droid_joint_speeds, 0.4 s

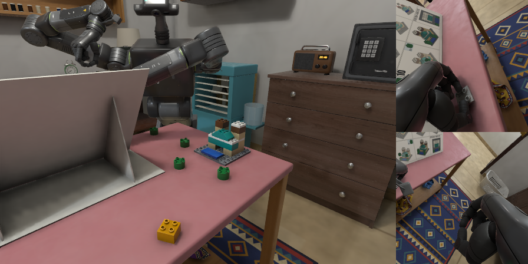R joints 150 60 -83 141 103 -113 107, 357 -241 233, 0 0 -100, 87 -50 0, 0, tips 17 40 105, 20 54 107, 6 44 64, -10 43 58, -22 41 52. L joints 121 2 -116 87 69 -46 69, 578 -121 3, 0 0 -100, -86 51 0, 7, tips 17 -31 106, 18 -63 107, 6 -44 70, -10 -40 62, -21 -39 56. Torso joints 103. Base. Camera 1223 198 317, -93 -3 -36, -3 100 0

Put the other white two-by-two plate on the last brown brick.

[0.00, 0.00, 0.00, 0.00, 0.00, 0.00, 0.00, 1.00, 0.004, 0.022, -0.012, 0.004, -0.020, -0.012, 0.000, 0.000, -0.006, 0.000, 0.001, -0.006, -0.001, 0.001, -0.005, 0.03, 0.01, 0.02, 0.01, 0.04, -0.02, -0.03, 1.00, -0.002, 0.008, 0.003, -0.003, -0.007, 0.004, 0.000, 0.000, -0.009, 0.000, 0.000, -0.006, -0.001, 0.000, -0.006, 0.000, 0.000, 0.000, 0.000]
